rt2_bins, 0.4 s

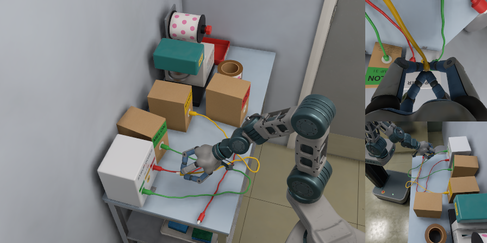R 596 42 927, 62 41 -67, 1 85 53, 8, tips 0 -18 154, 22 0 157, 0 8 151, -8 0 151. Camera 108 650 2089, 41 -52 -75, -82 -57 -5

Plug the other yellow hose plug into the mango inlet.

0 162 150 130 129 128 78 255 128 128 128 128 128 128 128 128 128 128 128 128
